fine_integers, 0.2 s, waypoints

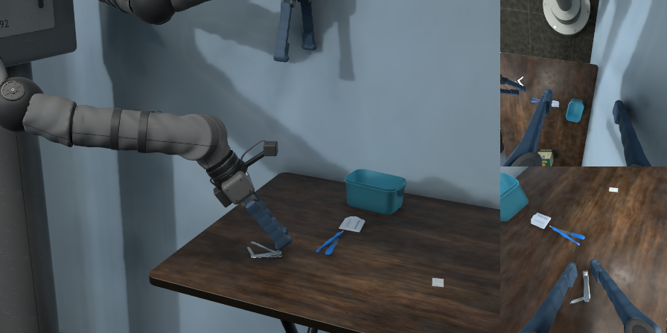R 746 56 41, 46 37 -81, 68 -73 6, 28. L 571 370 325, 0 0 -100, -12 99 0, 124. Camera 1487 -1040 678, -56 75 -35, 80 59 0
74633,5559,4127,-26252,-10642,-8860,2800,57122,36965,32465,1890,-31359,-9,12400

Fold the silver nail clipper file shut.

74680,5538,4052,-26317,-10478,-8817,2800,57123,36970,32469,1891,-31359,-1,12400
